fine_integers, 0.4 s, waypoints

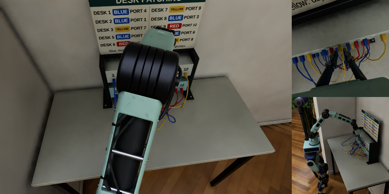R 652 -121 228, 32 5 -95, 15 -99 0, 24. Base. Camera 23 -75 820, 64 -1 -77, 1 -100 2
65192,-12126,22815,-30676,-2296,-5037,2393,0,0,0

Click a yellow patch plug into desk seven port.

59512,-12966,27887,-30903,-2319,-3855,2699,-3,1,0
